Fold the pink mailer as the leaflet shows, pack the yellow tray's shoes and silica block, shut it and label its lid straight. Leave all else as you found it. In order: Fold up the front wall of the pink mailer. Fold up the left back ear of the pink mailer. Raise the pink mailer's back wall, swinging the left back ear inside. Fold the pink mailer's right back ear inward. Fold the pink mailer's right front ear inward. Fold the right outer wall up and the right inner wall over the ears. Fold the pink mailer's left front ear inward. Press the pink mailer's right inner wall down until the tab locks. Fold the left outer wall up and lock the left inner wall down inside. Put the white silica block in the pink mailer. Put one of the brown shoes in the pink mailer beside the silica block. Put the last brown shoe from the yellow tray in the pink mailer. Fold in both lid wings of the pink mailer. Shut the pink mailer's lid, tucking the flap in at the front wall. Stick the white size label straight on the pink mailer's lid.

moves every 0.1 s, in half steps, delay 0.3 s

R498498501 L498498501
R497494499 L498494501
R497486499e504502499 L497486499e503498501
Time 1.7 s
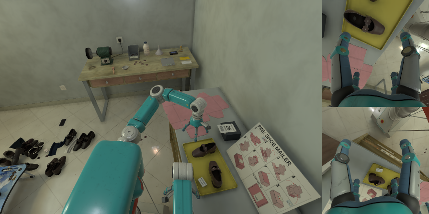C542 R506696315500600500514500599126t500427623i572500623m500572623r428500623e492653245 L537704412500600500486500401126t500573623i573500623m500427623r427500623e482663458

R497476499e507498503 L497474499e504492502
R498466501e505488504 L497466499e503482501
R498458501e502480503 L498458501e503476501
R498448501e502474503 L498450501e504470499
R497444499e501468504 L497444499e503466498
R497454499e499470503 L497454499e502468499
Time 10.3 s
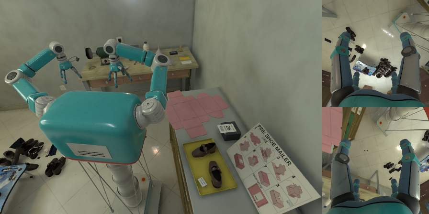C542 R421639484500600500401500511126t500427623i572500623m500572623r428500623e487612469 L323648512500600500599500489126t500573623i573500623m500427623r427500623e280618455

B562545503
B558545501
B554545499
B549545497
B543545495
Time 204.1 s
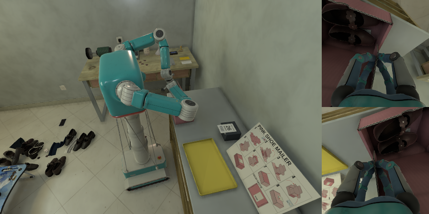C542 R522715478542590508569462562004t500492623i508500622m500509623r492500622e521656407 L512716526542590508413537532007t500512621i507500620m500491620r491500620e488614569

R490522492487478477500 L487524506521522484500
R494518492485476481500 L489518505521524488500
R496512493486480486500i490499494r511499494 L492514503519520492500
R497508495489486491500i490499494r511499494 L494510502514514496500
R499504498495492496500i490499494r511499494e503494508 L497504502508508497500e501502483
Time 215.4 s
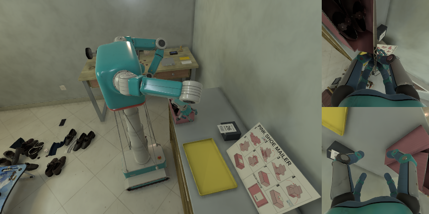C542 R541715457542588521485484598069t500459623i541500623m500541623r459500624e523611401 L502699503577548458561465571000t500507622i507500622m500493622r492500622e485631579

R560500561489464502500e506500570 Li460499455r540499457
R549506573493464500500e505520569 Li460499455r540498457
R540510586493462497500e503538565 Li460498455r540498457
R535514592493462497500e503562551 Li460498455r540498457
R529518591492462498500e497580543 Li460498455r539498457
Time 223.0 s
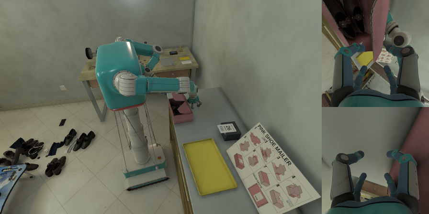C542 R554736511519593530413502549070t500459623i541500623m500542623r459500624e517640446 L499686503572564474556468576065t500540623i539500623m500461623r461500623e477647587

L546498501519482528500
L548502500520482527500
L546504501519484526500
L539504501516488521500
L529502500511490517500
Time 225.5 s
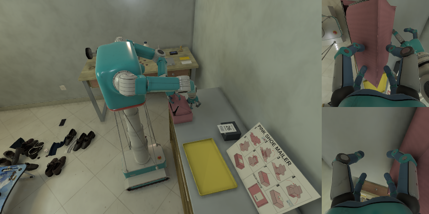C542 R553736510520593530414502552069t500459623i541500623m500541623r459500624e518638446 L511712503544589508551468580065t500540623i540500623m500461623r461500623e481651570

L484526498504500473500m500500501
L484524498506500470500
Rm500504501 L484518498504500473500i497500500m500501501
L487512499503500479500m500501500r501500500
hold
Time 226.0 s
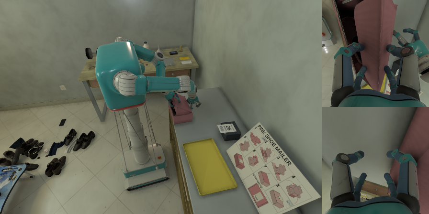C542 R553736510520593530414502552069t500459623i541500623m500541623r459500624e518638446 L510720503558581510545458579066t500540623i541500624m500460623r460500623e478657567

Rm500502500 Lt500499500i497500499
Li496500499r502500500
Rm500501500
Lt500498501
Rm500500499 Lt500496500i493500499m500506499r506500499
Rm500499500 Lt500493499i490500498m500510498r510500498
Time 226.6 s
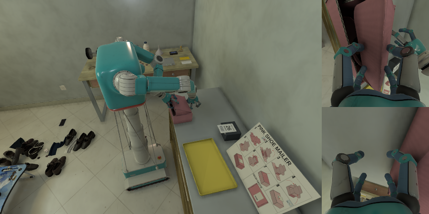C542 R553736510520593530414502551072t500459623i541500623m500544623r459500624e518638446 L509722503568573511539451578067t500540623i541500623m500460623r460500623e477660565

hold
Rm500499500 L499498498i493500499
Li496500500m500504500
Lt500497499i500500501m500501500r505500499
Lt500498500i502500501m500499501r503500500
L496496498499500503500t500500499i503501501m499497501r501501500
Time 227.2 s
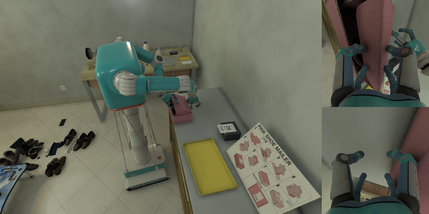C542 R553736510520593530414502551070t500459623i541500623m500542623r459500624e518638446 L509722503568573511539451578059t500538623i535500622m500466622r462500623e477660565

L492496498498500508500i503501500m499496500r500501500
L487496499496500519500i503501500m499497500r500501500e506488508
L482496498494498528500t500500501i502501500m499498500r500501500
L481498496495498532500t500500501i499500500m500501500
L479510497494500535500t500498500i495500499m500505499r505500499
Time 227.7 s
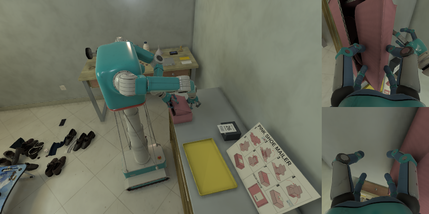C542 R553736510520593530414502551070t500459623i541500623m500542623r459500624e518638446 L508722502562578510543455579064t500539622i539500623m500462623r461500623e477658566

R497496499 L482518498495500537500t500494499i491500499m500510499r510500499
L482526498494500535500m500507499r509500499
L486524497495500532500t500497499i496500499m500503499r507500499
L492520498495500525500t500504501i505500501m500494501r498500501
L494518499496500519500t500505501i507500501r496500501
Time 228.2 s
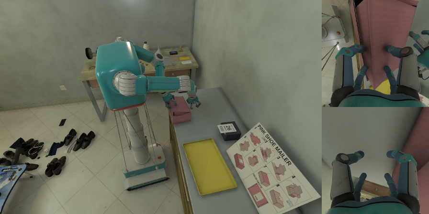C542 R553736510520593530414502551070t500459623i541500623m500542623r459500624e518638446 L502726501534594506553475581055t500535622i534500622m500467622r463500623e477658568

L496512501498500511500r495500501
Lm500497500r495500500
hold
R506496501 L503498501
R518494502 L509498503500498500500r499500500
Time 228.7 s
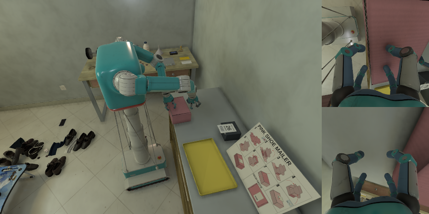C542 R553736510520593530414502551070t500459623i541500623m500542623r459500624e518638446 L501730501520598503556486581064t500539623i539500623m500462623r461500623e476659569

R528492503 L518498505
R534490501 L523498506r501500500
R535488503 L525498505r502500500
R537490505 L527498504
R537490505 L527498504i499500500
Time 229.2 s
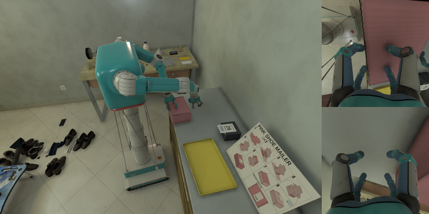C542 R560734511520593530414502551070t500459623i541500623m500542623r459500624e517641446 L505730502520598504555486582065t500539623i540500623m500461623r459500623e477659568

R533492502 L527498504
R523492502 L520502501
R510496501 L510506501499500503500
L500508500499500506500
L498506501i498500500r501500501
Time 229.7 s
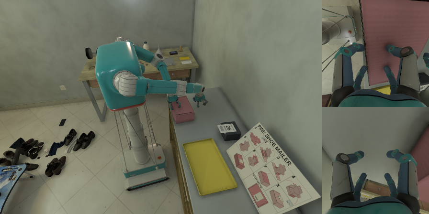C542 R567733512520593530414502551070t500459623i541500623m500542623r459500624e512647452 L511730503520598504555486582066t500539623i540500623m500460623r460500623e478657567

hold
hold
Lm500501501
hold
Lr501500500
R502496499 Lm500501500
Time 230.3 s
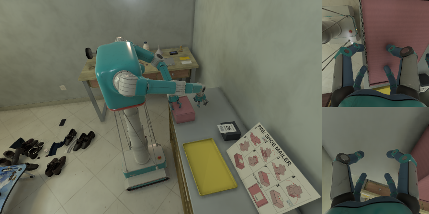C542 R568733512520593530414502551070t500459623i541500623m500542623r459500624e511648452 L511731503518598503556488582066t500539623i540500623m500460624r461500623e478658567

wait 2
Li498500499
hold
R500494500t500504500i496500500m500496500r504500500
R511478495t500512500i488500500m500488500r512500500 L498498501i498500500
R524462489499500498500t500512500i488500500m500488500 L498494501
R526454473496494493500t500512500i487500500m500488500r513500500 L496490501m500501499
R519454456491488487500t500512500i487500500m500488500r513500500e544434447 L493486497
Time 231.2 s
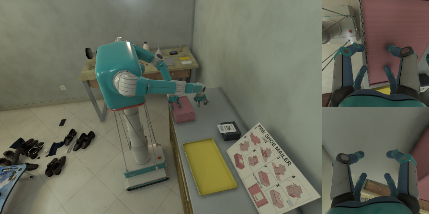C542 R569731511520593530414502551064t500462623i538500624m500539623r462500624e512647452 L511731503518598503556488582066t500539623i539500623m500460624r460500623e478658567

R507462438486484478500t500508500i491500500r509500500e546420439 L491484497i500500501
R493476428483480475500t500510496i485500494m500486495r515500494e536420445 L489480498i501500500m500499500r499500500
R487484427482478473500t500503500i496500499m500497500r504500499 L492472498
R487484427481478474500t500507497i489500495m500490496r512500495 L497466499t500496500i496500500m500504501r505500500
R486484425482478476500t500516492i477500487m500477487r523500487e514454460 L506468508496494501500t500488500i488500500m500512500r512500500
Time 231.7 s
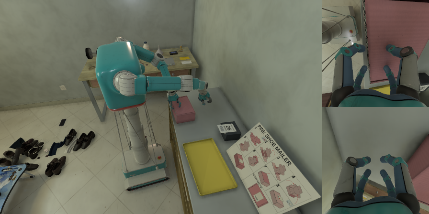C542 R573722498531592524411519540030t500479623i521500623m500523623r479500623e522630439 L510728503518598503556487582065t500539623i538500623m500462623r461500623e478656568

R486484425482478476500t500501500i498500500m500497500r502500500e511474437 L514470517493488500500t500488500m500512500r512500500
R489484428482478473500t500509496i488500494m500487494r512500494e508486437 L522476522488484501500t500495498i493500498m500507498r508500498
R491484429482478473500t500490505i514500507m500511506r486500507 L528482524487480502500t500483493i476500490m500524490r524500490
R494486430481478472500 L530486531487476502500t500496499i494500499m500505499r506500499
R495490431481478472500 L532486529486476500500t500485495i480500492m500520492r520500492
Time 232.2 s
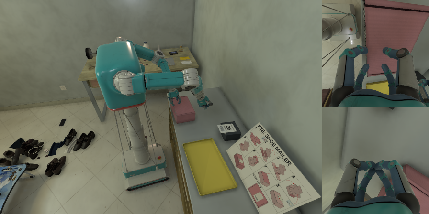C542 R571718479548586516412545517009t500488619i508500618m500510618r492500618e525618426 L513720506517598499550492586044t500529623i529500623m500471623r471500623e479653573

R495498438482476473500t500496502 L532486529486478500500t500506504i510500505m500491505r490500505
R497502449482476473500 L532484529486478500500
R500506460482478473500m500501501 L532484529486478500500
R501508466482478473500e493534461 L530486531486478500500r493500502
R501510466482478473500 L530486531486476500500
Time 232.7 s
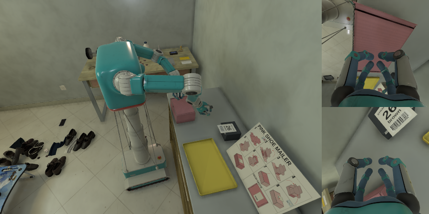C542 R570716461565575514426566490025t500480623i519500623m500519622r481500623e525618413 L521717513518598490530504595029t500523622i520500621m500480621r480500621e476653581

R502512463484478472500e490540463 L532486529487478499500i501500500
R501512466484478472500e488540464 L529486526487480499500
R502514467481478472500e488540472 L524488525488482501500
R505514468481478472500e486542471 L518490517490486499500
R504516466482478473500e483542468 L512492511494490499500
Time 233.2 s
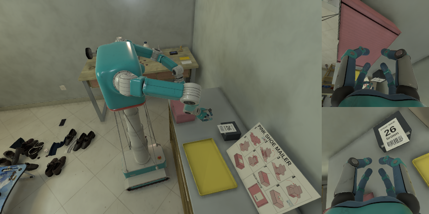C542 R571720452578560518449578465026t500480623i520500623m500520623r481500623e523627404 L530714521520596481510517598039t500526623i527500623m500474623r473500623e473654587

R503516465482478473500e483540471 L507494507497494499500
R504516466482478473500e480542470
R504516466484480472500e479540476 L498498501
R505518468485480474500e480540480
R513524472485480477500e478546486
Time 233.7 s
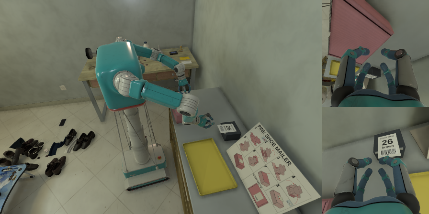C542 R573724443587543526478579443026t500480623i520500623m500520623r481500623e519638396 L533713524522595478502522598039t500526623i527500623m500474623r473500623e472654589

R521532477488484482500
R528536488493492490500
R528536498498498497500
R518522502
hold
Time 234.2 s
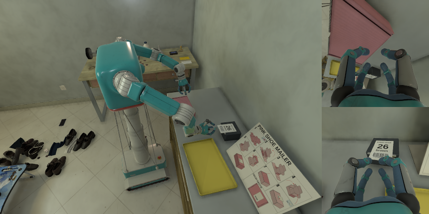C542 R577732437589530535502573432026t500480623i520500623m500520623r480500623e514649394 L533713524522595478502522598039t500526623i527500623m500474623r473500623e472654589

hold
hold
R511500502
R523504502
R528504503
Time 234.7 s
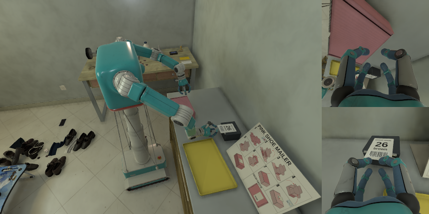C542 R580735437589530535502573432026t500480623i520500623m500520623r480500623e513653397 L533713524522595478502522598039t500526623i527500623m500474623r473500623e472654589

R527500501
R524498503
R522498500
R513498501
hold
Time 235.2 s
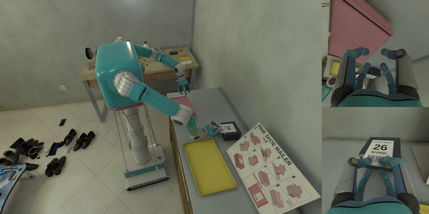C542 R587736438589530535502573432026t500480623i520500623m500520623r480500623e513655401 L533713524522595478502522598039t500526623i527500623m500474623r473500623e472654589

hold
Rt500505500i497500500m500495500r504500500
R499496498i496500500
Rt500505500i496500500m500494500r505500500
Rt500505500i495500500m500494500r505500500
Rt500505500i495500500m500494500r505500500
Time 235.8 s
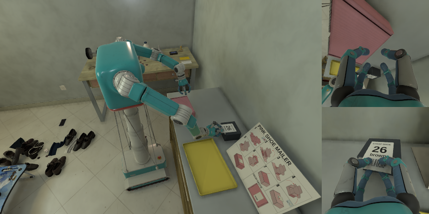C542 R589736438589530535502573432022t500482623i519500623m500518623r482500623e513656402 L533713524522595478502522598039t500526623i527500623m500474623r473500623e472654588

Rt500505500i495500500m500494500r505500500
Rt500505500i495500500m500494500r505500500
Rt500505500i495500500m500494499r505500500
Ri495500500m500494500r505500500
Rt500500499i500500499m500495499r506500499
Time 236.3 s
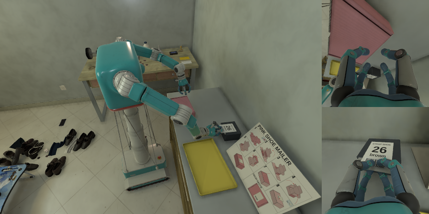C542 R589736438589530535502573432007t500490623i513500623m500510624r488500623e513656402 L533713524522595478502522598039t500526623i527500623m500474623r473500623e472654588

Rt500504497i495500497m500495497r505500497
Rt500509495i488500493m500489493r511500493
Rt500510495i486500493m500487491r512500492
hold
Rt500509495i485500492m500486491r513500492
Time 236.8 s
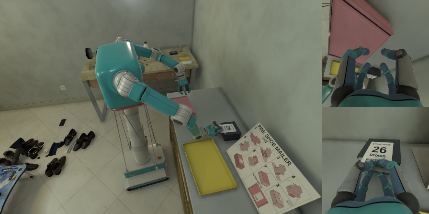C542 R589736438589530535502573432002t500492623i511500623m500507624r491500624e513656402 L533713524522595478502522598039t500526623i527500623m500474623r473500623e472654589

Rt500510495i484500491m500484490r515500491
Rt500511494i483500490m500483489r516500490
Rt500510494
hold
R497498499
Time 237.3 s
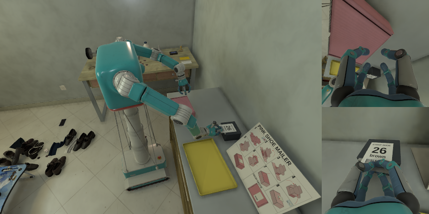C542 R589736438589530535502573432000t500494623i510500623m500506623r492500623e513656402 L533713524522595478502522598039t500526623i527500623m500474623r473500623e472654588

R494482499
R490462499
R482446498
R477434498t500508495i488500492m500486491r513501492e517438467
R464424504t500506496i490500494m500488493r510501494e516430466
R451420516r510501494
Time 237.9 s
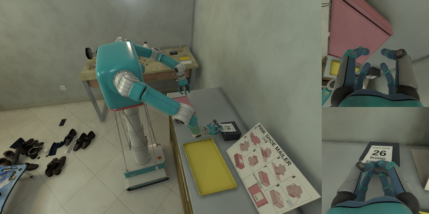C542 R587728438589530535502573432000t500494623i508500622m500506623r493500622e515649397 L533713524522595478502522598039t500526623i527500623m500474623r473500623e472654588

R433440537499498498500t500507496r511501493
R422466559499496498500t500509495i487500492m500486491r513500492
R416486572500494500500t500510495i486500491m500484490r515500491
R418494579t500507497i489501494m500488493r511500494e508518533
R418496579502496499500e508526545
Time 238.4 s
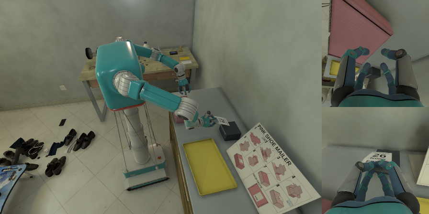C542 R573714445589530535503573432000t500494622i508500622m500506623r493500622e517635391 L533713524522595478502522598039t500526623i527500623m500474623r473500623e472654588

R417496577
R417496577500496500500
R417496577500496500500
R418498576500496500500
R417496577500496500500e493542565
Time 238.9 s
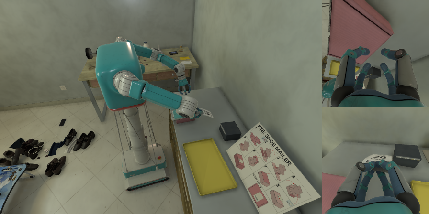C542 R551713466587530539505573432000t500494623i508500622m500506623r493500623e519642402 L533713524522595478502522598039t500526623i527500623m500474623r473500623e472654589

R417496577500496500500e489540570
R418496576
R424498570500496500500
R431500562
R452512544i489501494m499489494r512501493
